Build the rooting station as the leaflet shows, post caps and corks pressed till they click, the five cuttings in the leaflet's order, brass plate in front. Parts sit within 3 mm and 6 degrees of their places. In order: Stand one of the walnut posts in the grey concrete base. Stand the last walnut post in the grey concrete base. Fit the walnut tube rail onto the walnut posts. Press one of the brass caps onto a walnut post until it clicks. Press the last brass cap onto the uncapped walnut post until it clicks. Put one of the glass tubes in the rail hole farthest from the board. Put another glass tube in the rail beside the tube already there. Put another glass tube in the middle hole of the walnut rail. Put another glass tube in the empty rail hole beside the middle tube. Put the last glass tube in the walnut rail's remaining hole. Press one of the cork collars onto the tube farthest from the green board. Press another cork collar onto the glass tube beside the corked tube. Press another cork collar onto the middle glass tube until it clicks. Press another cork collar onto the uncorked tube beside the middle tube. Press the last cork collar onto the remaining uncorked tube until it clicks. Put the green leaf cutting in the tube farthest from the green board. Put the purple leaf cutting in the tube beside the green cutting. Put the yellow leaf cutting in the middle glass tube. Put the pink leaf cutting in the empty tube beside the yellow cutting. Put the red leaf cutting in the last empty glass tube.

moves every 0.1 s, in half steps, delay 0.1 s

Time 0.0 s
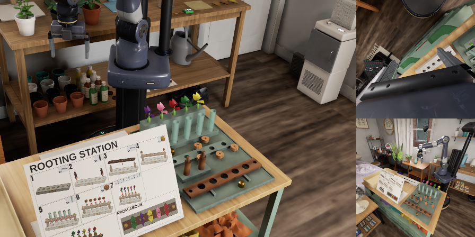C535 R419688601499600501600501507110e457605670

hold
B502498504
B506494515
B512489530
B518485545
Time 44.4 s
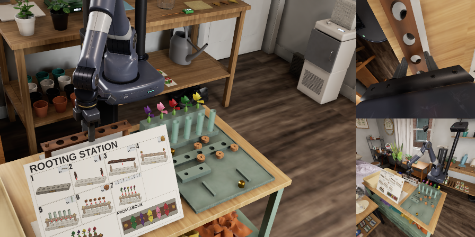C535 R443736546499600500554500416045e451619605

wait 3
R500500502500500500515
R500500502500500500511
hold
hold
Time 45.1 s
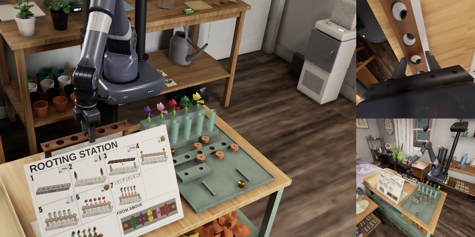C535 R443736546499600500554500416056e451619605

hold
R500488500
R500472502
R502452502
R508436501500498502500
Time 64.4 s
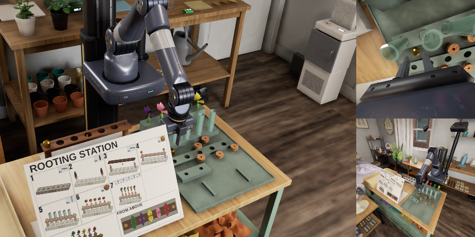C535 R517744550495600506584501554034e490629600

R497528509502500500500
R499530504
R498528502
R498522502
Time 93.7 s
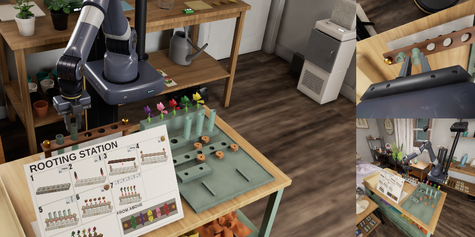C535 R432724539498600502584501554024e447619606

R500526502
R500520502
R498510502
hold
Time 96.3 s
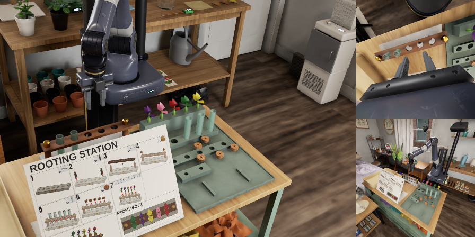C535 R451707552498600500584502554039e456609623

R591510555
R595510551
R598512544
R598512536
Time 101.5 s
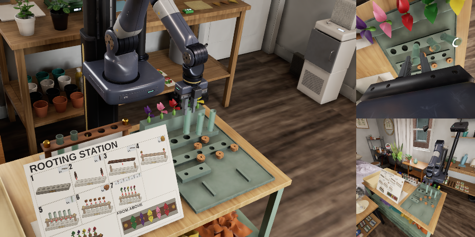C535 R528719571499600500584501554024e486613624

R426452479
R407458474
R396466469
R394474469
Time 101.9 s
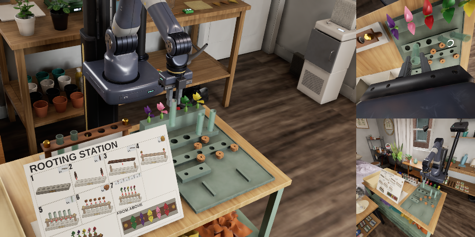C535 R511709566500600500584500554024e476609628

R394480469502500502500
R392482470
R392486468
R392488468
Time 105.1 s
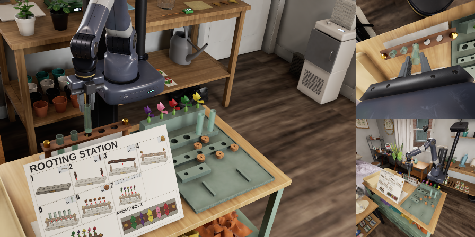C535 R442707545498600502584500554024e453611618

R500518500
R500524502
R500532502
R500542502
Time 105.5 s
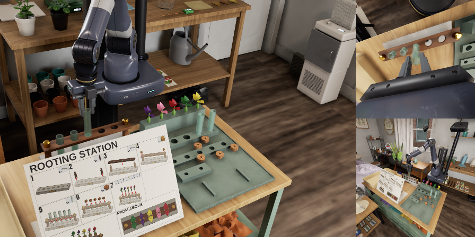C535 R442712545497600502584502554024e453612616

R498550502
R498550502
R498546502
R500538502
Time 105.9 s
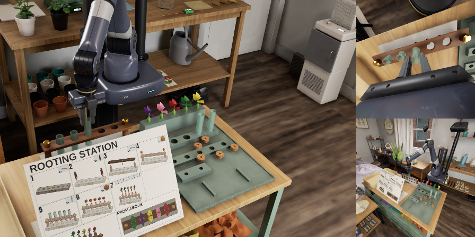C535 R442722545497600502584502554024e453615611

R500532500
R498526502
R498520502
R500510502
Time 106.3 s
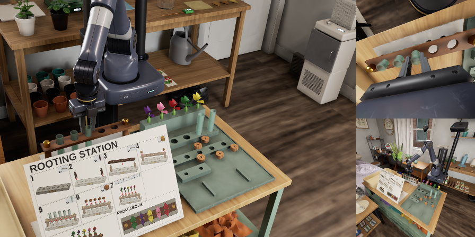C535 R442730545497600501584502554024e452617608

hold
hold
R500498500500500500500
hold
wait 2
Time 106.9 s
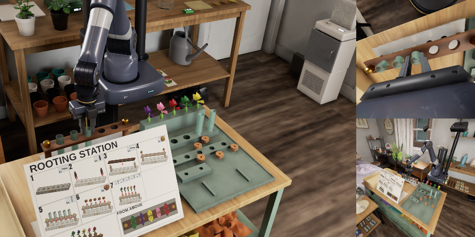C535 R442731545497600501584502554024e452617607

R500500502500500500515
hold
hold
hold
R498494500
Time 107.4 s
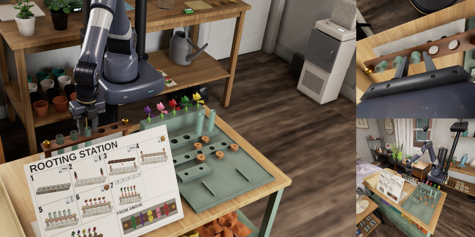C535 R442731545497600501584502554039e452618607

R498480502
R501462504
R505438503
R509426507
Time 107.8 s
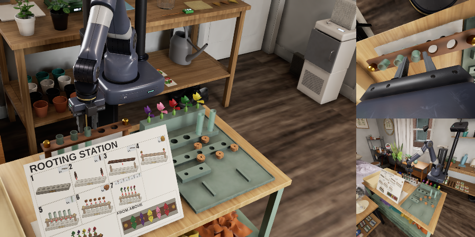C535 R442727545497600501584502554039e452616609

R520426515
R534436525
R550450535
R565464545
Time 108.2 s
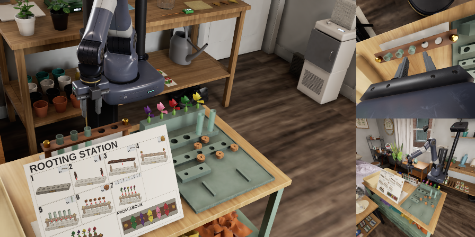C535 R446712548497600501584502554039e455611619

R579480553
R586494558502500498500
R590504559
R590508557500500498500
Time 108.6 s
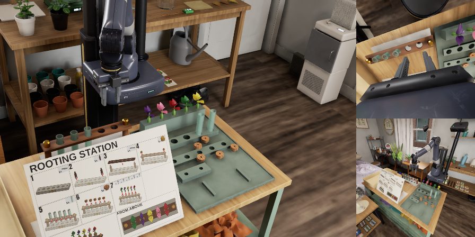C535 R462707559497600501584502554039e460606631

R595510553
R596512546
R599512540
R602512533499500496500
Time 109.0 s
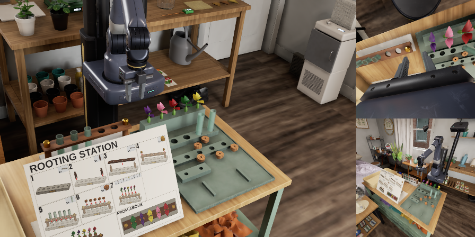C535 R482709570497600500584502554039e464605637

R603512527
R604512521
R605512515
R606514508
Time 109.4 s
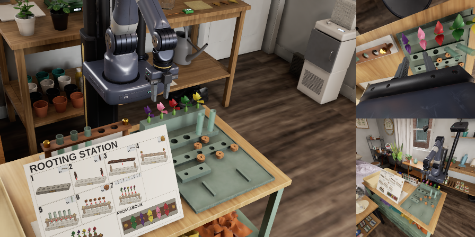C535 R504712577498600500584502554039e471606636

R606514504
R602516505499500496500
R594518504
R577520503
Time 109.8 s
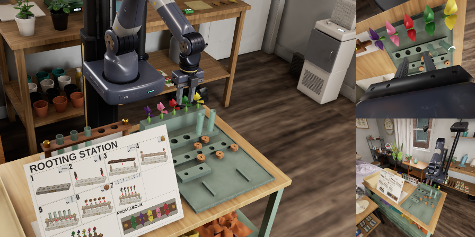C535 R527715578499600500584501554039e482609630

R559524501
R539526502
R518526501
R506522501
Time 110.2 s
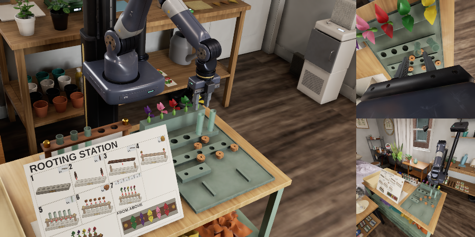C535 R541720579499600499584501554039e491614626

R500512500
hold
hold
hold
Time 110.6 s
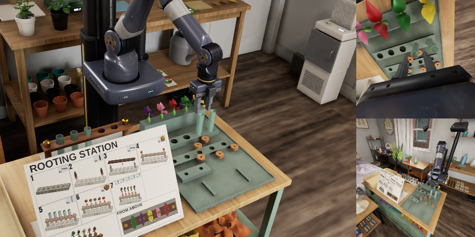C535 R542723579500600499584500554039e493615625

hold
R496498499
hold
hold
hold
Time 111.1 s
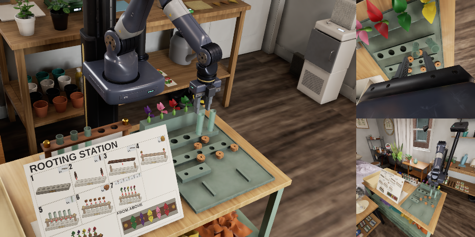C535 R542723579500600499584500554039e492615625

R496510501
R496520501
R496526501
R498526500500500500500
R498524500
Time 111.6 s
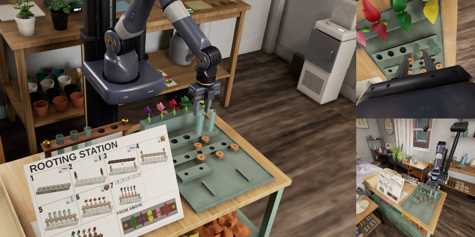C535 R541726579500600500584500554039e494616624

R498518500
R498510500
hold
hold
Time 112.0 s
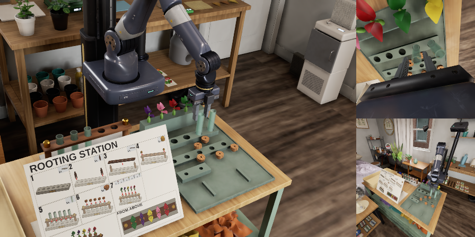C535 R541731579500600500584500554039e495618622

hold
R498498500500500500461
hold
hold
hold
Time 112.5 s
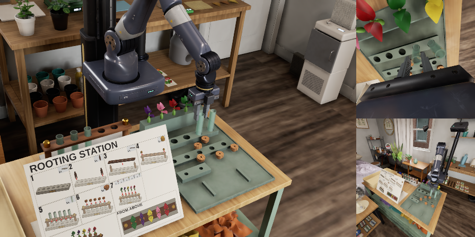C535 R541731578500600500584501554025e495618622

hold
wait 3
R498482500
R498464500
R496442501
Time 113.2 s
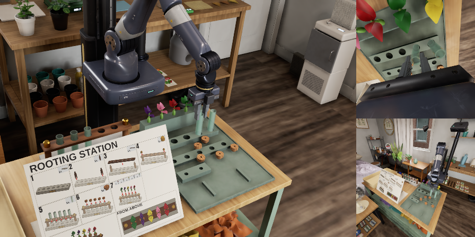C535 R541730578500600500584501554024e495617623

R494428499
R481424495
R466428491
R445436484
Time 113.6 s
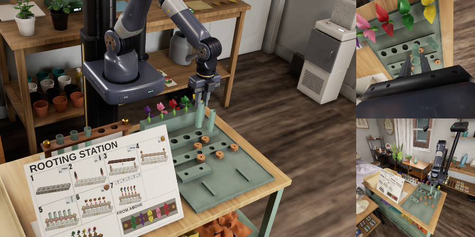C535 R540718578500600500584501554024e489613627

R428444478
R413454475
R405464474502500502500
R402472470
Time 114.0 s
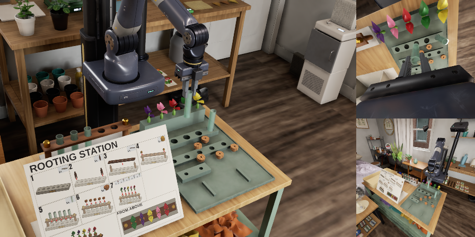C535 R525703574500600500584500554024e478608632

R399480471
R399486471
R398488469
R398490469
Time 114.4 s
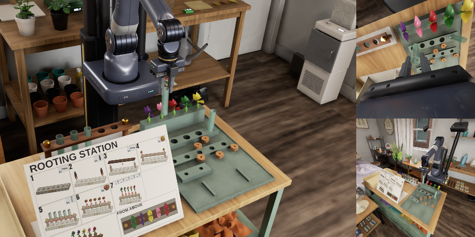C535 R504699567500600501584500554024e470606635

R396492469500498502500
R397494471
R399496471500500502500
R398498469
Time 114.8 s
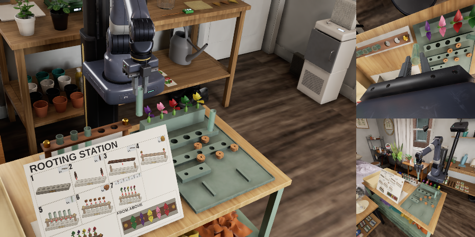C535 R482697561499600502584500554024e464605634

R401504470
R411512473
R424520477
R447528484
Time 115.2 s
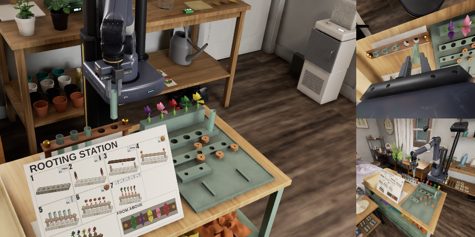C535 R461698555499600502584500554024e459606630

R466534491
R483532496
R494526499
R500514500
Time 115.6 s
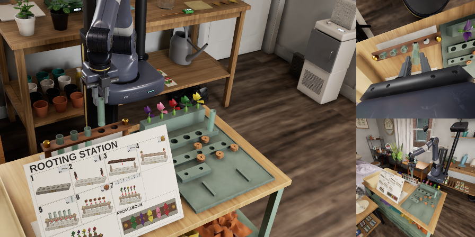C535 R453705552499600502584500554024e457608625

hold
R500500502
hold
hold
hold
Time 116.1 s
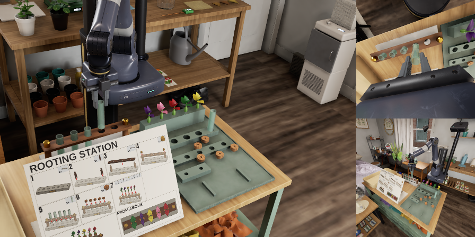C535 R452707552498600502584500554024e457608624

hold
R502500500
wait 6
R500506500500500502500
R500512500
